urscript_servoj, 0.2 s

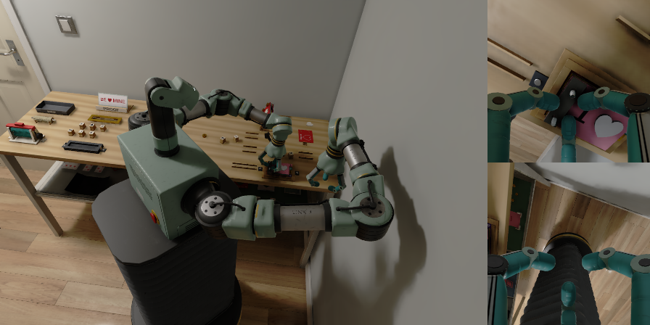R joints 107 49 -93 107 -117 118 -14, 467 -251 230, 0 1 -100, -83 -55 -1, 36, tips 0 -26 133, 23 13 133, -23 13 133. L joints 82 16 -95 79 -129 104 47, 537 67 24, -5 7 -100, 96 27 -3, 24, tips 0 20 132, 18 -10 132, -16 -9 132. Torso joints 334. Base. Camera -212 -601 990, 47 55 -69, 78 -62 5
servoj([1.8610, 0.8511, -1.6165, 1.8702, -2.0333, 2.0572, -0.2504]) # right
rq_move(191) # right
set_thumb([0.000, -0.026, 0.133]) # right
set_index([0.023, 0.013, 0.133]) # right
set_middle([-0.023, 0.013, 0.133]) # right
servoj([1.4307, 0.2720, -1.6533, 1.3787, -2.2456, 1.8210, 0.8168]) # left
rq_move(212) # left
set_thumb([0.000, 0.020, 0.132]) # left
set_index([0.018, -0.010, 0.132]) # left
set_middle([-0.016, -0.009, 0.132]) # left
set_torso([0.334])
set_base([0.000, 0.000, 0.0000])

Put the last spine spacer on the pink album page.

rq_move(189) # right
rq_move(205) # left
set_thumb([0.000, 0.022, 0.133]) # left
set_index([0.019, -0.011, 0.132]) # left
set_middle([-0.020, -0.011, 0.132]) # left
set_base([0.000, 0.000, 0.0001])
